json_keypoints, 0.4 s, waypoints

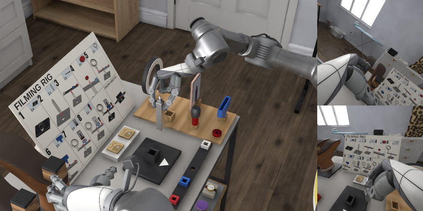R 610 -106 163, 7 55 -83, 99 -12 0, 15, tips 16 35 134, 25 66 135, 6 66 135, -11 46 60. L 618 348 330, 45 -78 -43, -83 -54 12, 104, tips 9 10 133, 25 -112 135, 6 -113 135, -11 -113 131. Base. Camera 249 893 1072, 26 -71 -65, -94 -34 0
{"right": {"points": [602.3, -172.2, 262.7, 593.2, -103.6, 163.2, 627.7, -107.9, 163.1], "thumb": [16.0, 34.8, 134.1], "index": [25.1, 66.0, 135.4], "middle": [6.4, 65.6, 135.4], "ring": [-10.9, 46.4, 60.0]}, "left": {"points": [563.8, 442.2, 381.3, 566.2, 314.5, 337.5, 669.0, 381.6, 322.1], "thumb": [8.8, 9.9, 133.1], "index": [24.9, -112.5, 134.8], "middle": [6.5, -112.6, 135.3], "ring": [-11.4, -113.2, 131.3]}, "base": [0.0, 0.0, 0.000]}

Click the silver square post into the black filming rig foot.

{"right": {"points": [596.6, -106.6, 260.1, 595.5, -38.9, 160.6, 615.4, -41.6, 160.5], "thumb": [17.6, 53.6, 127.4], "index": [23.6, 57.1, 132.3], "middle": [6.0, 55.9, 131.4], "ring": [-10.8, 46.3, 60.3]}, "left": {"points": [563.8, 442.2, 381.5, 566.1, 314.6, 337.6, 668.9, 381.6, 322.4], "middle": [6.5, -112.5, 135.3]}, "base": [-0.1, -0.1, 0.000]}
